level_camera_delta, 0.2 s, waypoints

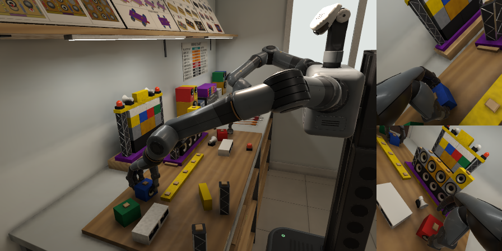R 157 415 1127, 0 100 -1, -100 0 2, 63, tips 16 7 124, 27 86 125, 6 86 125, -16 86 121. L -165 458 682, -1 100 0, 82 0 -57, 46, tips 17 -14 123, 26 -76 124, 6 -76 124, -15 -75 121. Base. Camera 508, -2 34 94, 100 5 0

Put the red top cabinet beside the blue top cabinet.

R500500500500500500501t500500500i500500500m500500500r500500500 L500482501500500500485t501480497i499511499m500506499r501503499 B500500500
